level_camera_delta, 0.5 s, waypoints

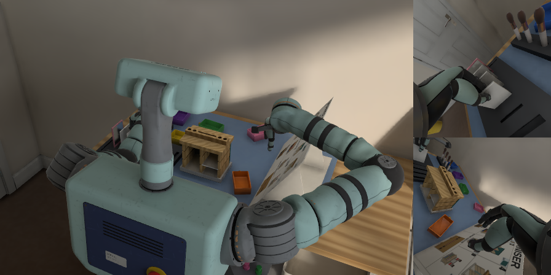R 204 758 1058, 0 100 9, -1 -9 100, 40, tips 13 13 105, 18 66 106, 3 66 105. L -234 918 1323, 0 100 0, 91 0 -41, 0, tips 12 -33 104, 18 -45 105, 3 -46 105. Base. Camera 1799, 1 58 82, 100 -2 0

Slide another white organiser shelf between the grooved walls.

R500500500500500500501t500500500i500500500m500500500 L500479494500506504501t501489496i499507497m500502499 B500500500
